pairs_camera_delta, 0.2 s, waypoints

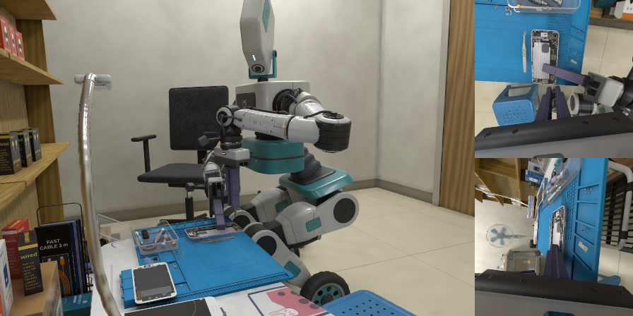R -49 197 1041, 15 48 -86, -2 88 48, 0. L -11 133 1069, 4 98 17, -53 -12 84, 9. Camera 373, -3 -99 -16

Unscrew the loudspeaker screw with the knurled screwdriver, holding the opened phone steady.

R: position x=+0 y=+2 z=+0 rotation rx=+0.4 ry=+0.1 rz=-0.1 | L: position x=-1 y=+5 z=-1 rotation rx=-1.1 ry=+0.5 rz=+0.7 grip=-9
